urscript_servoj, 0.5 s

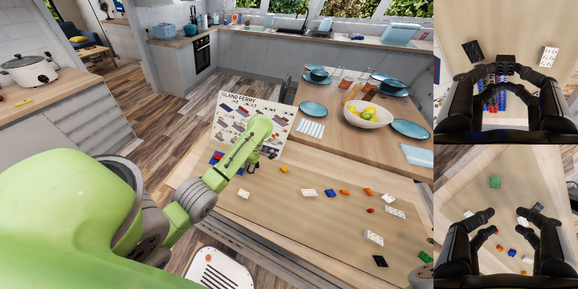R joints 40 26 72 14 121 146 -70, 487 -543 150, 0 0 -100, -87 49 0, 36, tips 18 -26 146, 18 26 147, -18 26 147, -18 -26 147. L joints -16 -12 95 29 58 -146 78, 501 80 94, 0 0 -100, -100 -8 0, 25, tips 18 20 147, 18 -22 147, -18 -5 142, -18 6 142. Torso joints 709. Base. Camera 103 34 674, 59 31 -75, 46 -89 0
servoj([0.7052, 0.4531, 1.2598, 0.2388, 2.1162, 2.5515, -1.2214]) # right
rq_move(182) # right
set_thumb([0.018, -0.026, 0.146]) # right
set_index([0.018, 0.026, 0.147]) # right
set_middle([-0.018, 0.026, 0.147]) # right
set_ring([-0.018, -0.026, 0.147]) # right
servoj([-0.2716, -0.2030, 1.6521, 0.5032, 1.0195, -2.5482, 1.3700]) # left
rq_move(204) # left
set_thumb([0.018, 0.020, 0.147]) # left
set_index([0.018, -0.022, 0.147]) # left
set_middle([-0.018, -0.005, 0.142]) # left
set_ring([-0.018, 0.006, 0.142]) # left
set_torso([0.709])
set_base([0.000, 0.000, 0.0000])

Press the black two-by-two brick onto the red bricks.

servoj([0.7050, 0.4516, 1.2618, 0.2388, 2.1158, 2.5524, -1.2218]) # right
servoj([-0.3807, -0.1964, 1.4971, 0.5642, 0.8916, -2.3680, 1.3466]) # left
rq_move(235) # left
set_thumb([0.018, 0.001, 0.139]) # left
set_index([0.018, 0.006, 0.135]) # left
set_middle([-0.018, 0.004, 0.137]) # left
set_ring([-0.018, -0.004, 0.137]) # left
set_base([0.000, 0.000, 0.0001])
